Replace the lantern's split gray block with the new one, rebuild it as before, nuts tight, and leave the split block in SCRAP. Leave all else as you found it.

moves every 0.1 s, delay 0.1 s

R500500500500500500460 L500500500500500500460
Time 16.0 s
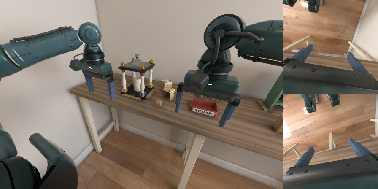C530 R541557315500600500414500550110e592513260 L458560350500600499414500550110e398524310 E531530

R503500496500505500460 L503499497500504500460
R508499490500512500460 L509498491500510500460e503500503
R519497480500525500460 L519495481500521500460e506497505
R529496468500539500461 L529492472500534500461
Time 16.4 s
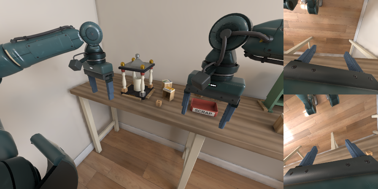C530 R543557312500600500421500561084e594513259 L460559347500600499419501559084e398524310 E531530

R536495460500550500500 L537490464500543500500
R539495456500555500500e532488451 L540489460500546500500
R539495455499556500500e529489447 L540490461500546500500
R539495455499556500500e526493445 L538490462500545500500
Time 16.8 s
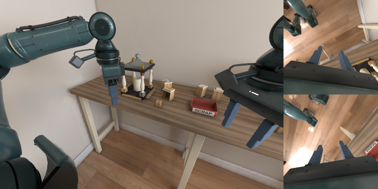C530 R559555295500600501483499599049e608508242 L476554332500600500470500595050e404518313 E531530

R539495455499557500500e523497443 L531492469500536500500
R539495455499557500500e519501442 L521495480500524500500
R538495457499555500500e515505443 L511497490499513500500
R537495459499552500500e511509445 L504499496499505499500
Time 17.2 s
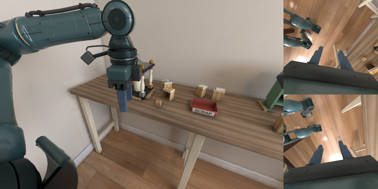C530 R576553275500600500562500579049e618507217 L488552321499600501517499599050e414509316 E531530

R530496466499543499500
R520497477499529499500
R511498489499516499500
R505499496
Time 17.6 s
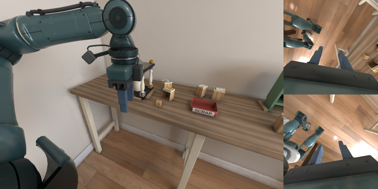C530 R587551263500600500594500535049e622511198 L488551320500600500519500598050e415509317 E531530

R501500499500501500500
hold
R500500501500500500500
R500497501e500496501 L500497500e501494499
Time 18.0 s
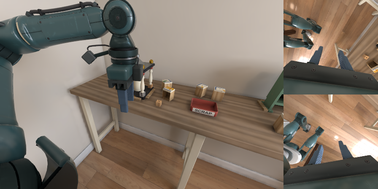C530 R588551262500600500595500532049e622512197 L488551320500600500519500598050e415509317 E531530

R500491500e500490500 L500490500e501488499
R500483500e500482500 L500482500e501481499
R500476500e499478500 L500477500e501478500
R500472500e499476500 L500473500e501476500
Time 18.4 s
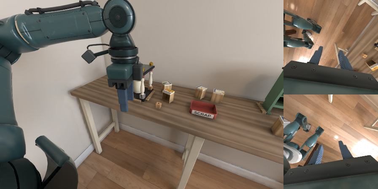C530 R588551262500600500595500532049e622513197 L488551320500600500519500598050e415510316 E531530

R500475500e499477500 L500475500e501477500
R500478500e500478500 L500478500e501478500
R500481500e500479500 L500481500e500479500
R500486500e501481499 L500486500e500481501
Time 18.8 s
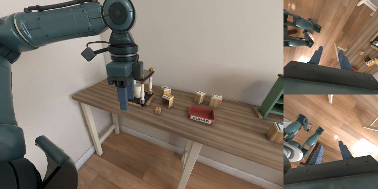C530 R588550262500600500595500532049e622512197 L488550320500600500519500598050e415509316 E531530

R500494500
hold
hold
hold
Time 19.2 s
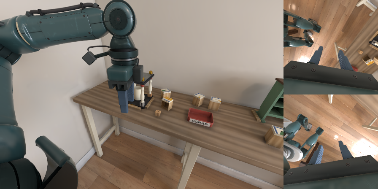C530 R588552262500600500595500532049e622512197 L488552320500600500519500598050e415509316 E531530

hold
hold
B502502500
B505506501
B509510502
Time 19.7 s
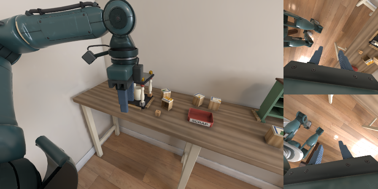C530 R588551262500600500595500532049e622512197 L488551320500600500519500598050e414508317 E531530

B513514503
B516518503
B518521503
B521525504
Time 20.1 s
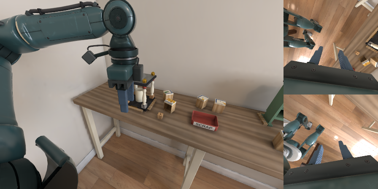C529 R588551262500600500595500532049e621512199 L488551320500600500519500598050e414508318 E531530

B524528505
B527530505
B529532505
B530535506
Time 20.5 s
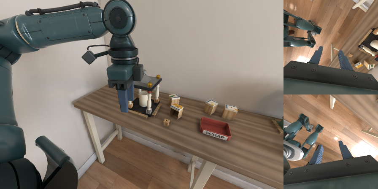C530 R588551262500600500595500532049e622512197 L488551320500600500519500598050e415508316 E531530

B531536506
B533538507
B534539507
B534539507
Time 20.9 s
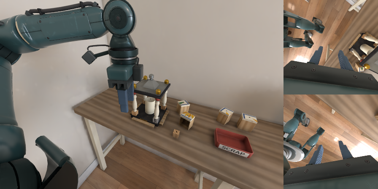C529 R588551262500600500595500532049e622512197 L488551320500600500519500598050e415508316 E531530

B534539506
B534538506
B533537506
B532536506
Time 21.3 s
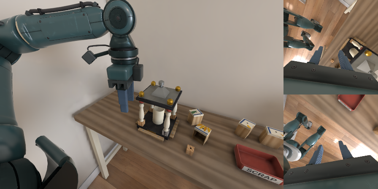C530 R588551262500600500595500532049e622511197 L488551320500600500519500598050e415508316 E531530

B531535506
B529533506
B526531505
B524528505
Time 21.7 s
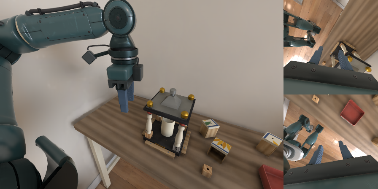C530 R588551262500600500595500532049e622511197 L488552320500600500519500598050e415508316 E531530

B522525504
B519521504
B516518503
B512514502
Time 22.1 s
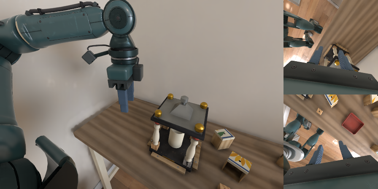C530 R588551262500600500595500532049e622511197 L488552320500600500519500598050e415508316 E531530

B509510502
B506506501
hold
hold
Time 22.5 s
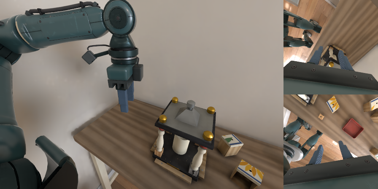C530 R588551262500600500595500532049e622511197 L488551320500600500519500598050e415508316 E531530

hold
hold
hold
E498501
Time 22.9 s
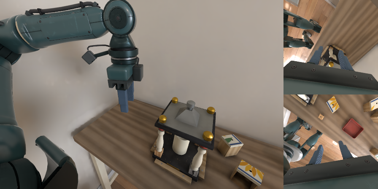C530 R588551262500600500595500532049e622511197 L488551320500600500519500598050e415508316 E531530

E482504
E452511
E419520
E394526
E386528
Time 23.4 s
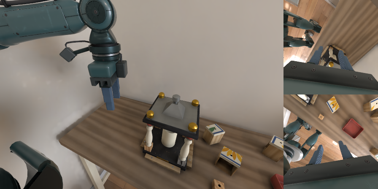C532 R581550276500600500589500546049e625511217 L474551318500600500503500600050e401508302 E522532

E398524
E428517
hold
hold
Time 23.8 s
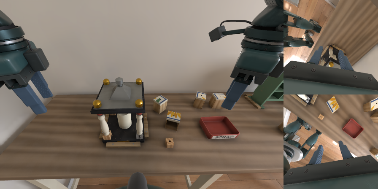C537 R555548305500600500563500578049e619508268 L440548300500600500463500593050e380505257 E498538

hold
hold
hold
hold
R499500500500501500490 L500500501500501500490
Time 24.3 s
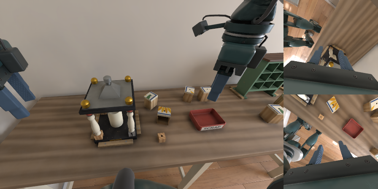C539 R547548310500600500556500583049e614508279 L433548295500600500455500589050e377505246 E493539

R494500501500507500500 L502500507500508500500
R486500502500516500500 L505500515500517500500
R473500504500530500500 L509501529500531500500
R462500506500542500500e469473514 L513500540500544500500e518496533
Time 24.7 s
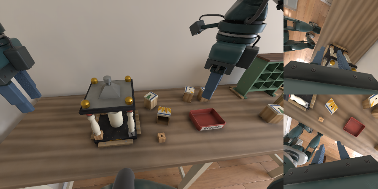C539 R543548310500600500569500572039e612506280 L435548299500600500472500596040e379504249 E493539

R456500507500550500500e462468513 L515500547500552500500e523497538
R453500507500554500500e457469512 L516500549500556500500e525500540
R452500507500555500500e454471510 L517501550500557500500e527504540
R452500507500555500500e451473506 L517501550501557500500e529507538
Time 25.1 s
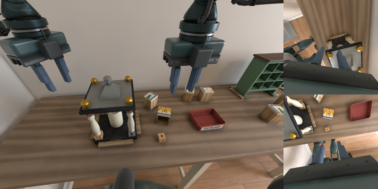C539 R524548313500600500600500506039e597494286 L441548319500600499547501588040e388504265 E493539

R453500506500555500500e450475503 L517501549501556500500e531509536
R453500506501555500500e448478500 L516502547501556500500e532510533
R453501507501555500500e447482497 L514507542501555500500e529511529
R455504506500554500500e448486495 L511512534501550500500e524513522
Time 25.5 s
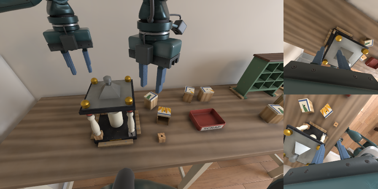C539 R503548316500600500573500431039e575483287 L448549340500600499597500525040e401507281 E493539

R462508505500552500500 L506515520501538500500e511512513
R471513504500548500500 L501515507501525500500
R485515502500536500500 L499509500501512500500
R495514500500523500500
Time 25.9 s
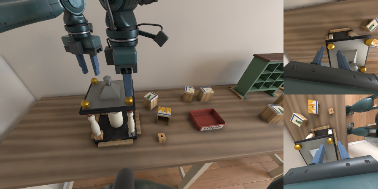C539 R488552318501600500508500400039e554478285 L450555347500600500597500475040e407512288 E493539

R500508500501511500500 L501500500
hold
R501500500500500500500
hold
